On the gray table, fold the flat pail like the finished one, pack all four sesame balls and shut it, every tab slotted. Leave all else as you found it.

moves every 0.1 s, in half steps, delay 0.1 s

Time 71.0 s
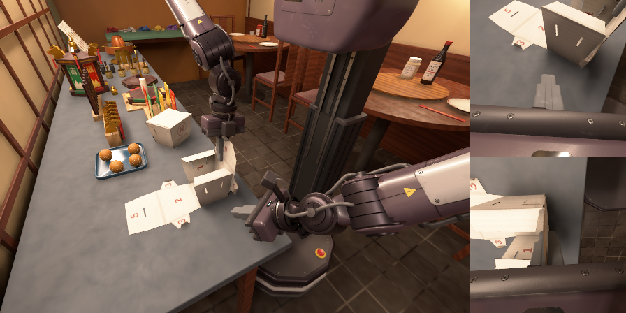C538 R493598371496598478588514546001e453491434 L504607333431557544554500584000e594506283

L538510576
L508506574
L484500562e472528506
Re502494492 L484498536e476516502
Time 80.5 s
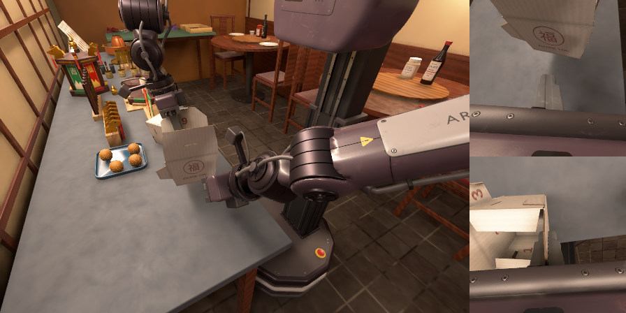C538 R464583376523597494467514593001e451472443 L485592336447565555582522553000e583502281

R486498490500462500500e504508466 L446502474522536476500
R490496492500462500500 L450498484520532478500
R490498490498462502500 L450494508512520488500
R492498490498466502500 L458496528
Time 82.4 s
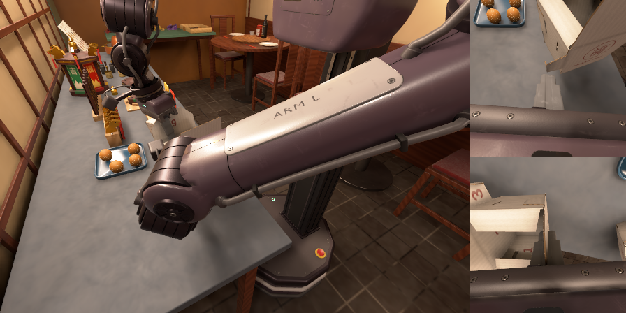C538 R459582372523597503431514571001e454471431 L466592338475561575595500531000e549504288

L490492528
L494492524500500500500
L500494520
L504496514
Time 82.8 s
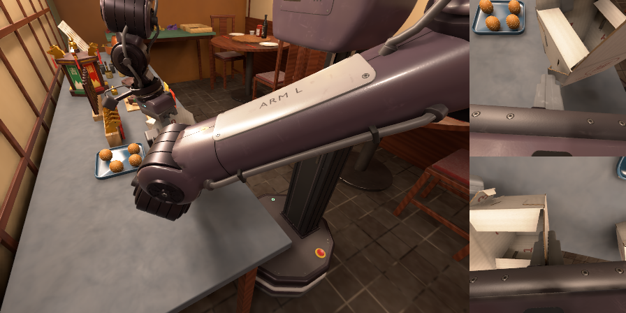C538 R459582372523597503431514571001e454471431 L463591344475561575595500531000e547505289

L506496510
L506496510
L506498508
L506498506
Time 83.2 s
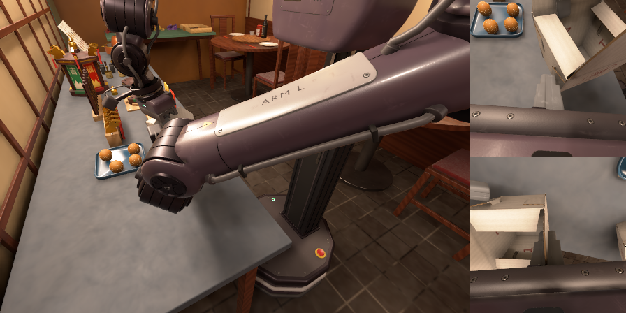C538 R459582372523597503431514571001e454471431 L464590346475561575595500531000e548505289

L506498504
L504498504
hold
hold
L498502492
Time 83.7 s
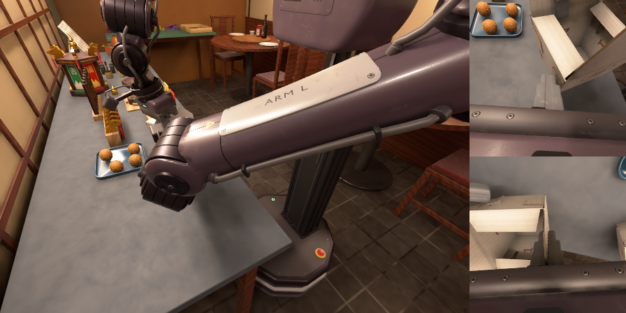C538 R459582372523597504431514571001e454471431 L464590346475561575595500532000e548505289

R498502504500504500500 L496502476500500500540
R482524526498516502500e490536530 L516498454502496500540
R464548548498528502500 L544492444508492502540
R456560560498534502500 L566486478518478508540
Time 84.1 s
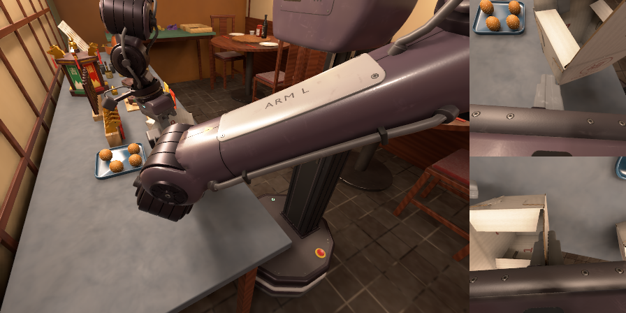C538 R457585373522597502434514574001e452473434 L465591341474561575595500533003e550504288

R458556556500534502500e492548546 L568482518526470512529
R478542536500522500500e496544526 L546486520520478510500
R494528514500506500517e500534504 L516492508
R498516500e502518492
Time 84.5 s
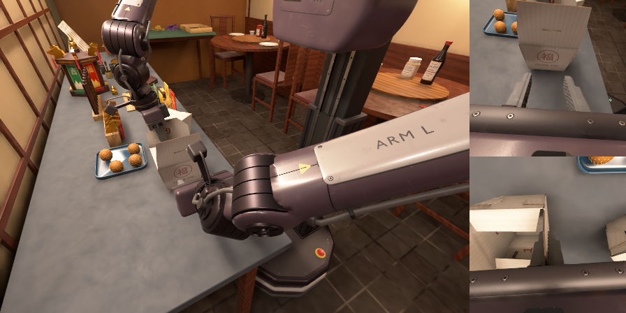C538 R449596384522598497453514587001e450483445 L478588340458547577588500548046e571507283

hold
hold
hold
hold
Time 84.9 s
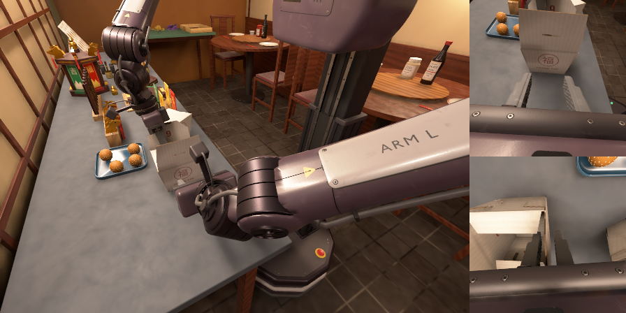C538 R449599384522598497452514587018e451485444 L477588339457547578588500548046e571508283

hold
hold
hold
hold
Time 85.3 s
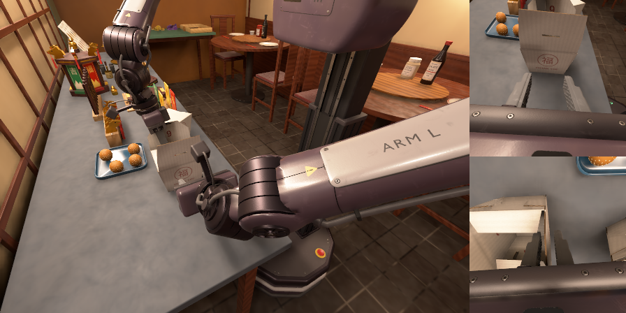C538 R449599384522598497452514587018e451485444 L478588340457547578588500548046e571508283

hold
hold
L502496502
hold
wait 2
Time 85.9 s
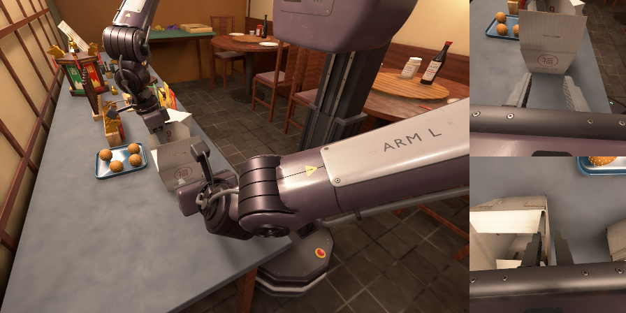C538 R449599384522598497452513587018e451485444 L478587340457547578588500548046e571508283

R492460504
R482420506
R476406506
R470418508500500502538
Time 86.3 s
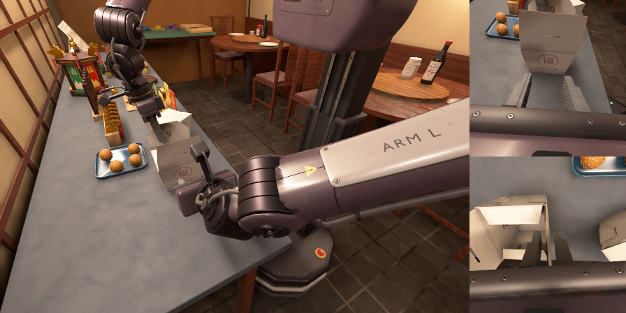C538 R446588384521598497452513587018e450480447 L478587340457547578588500548046e571508283

R444452512502500508500 L502500502
R424492516504500516500
R416526516504502520500
R420546514504502520500
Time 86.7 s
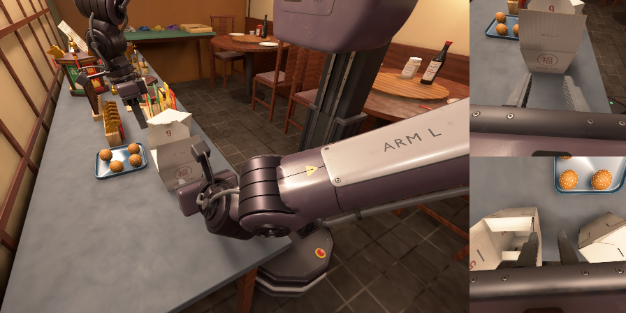C538 R432580387513599498452508587035e451474448 L478588340457547578588500548046e571508283

R438562512504500516500e498546470
R460570508502500514500 Le496502502
R482576506500500510500
R494570502500500508500
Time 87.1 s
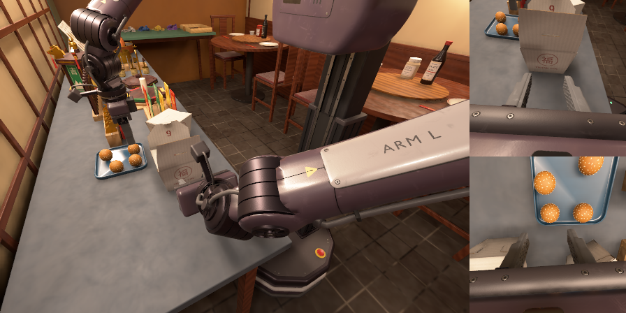C538 R420594388502600500452501588056e451482443 L478587340457547577588500548046e572508283

R502546504
R502512502
hold
hold
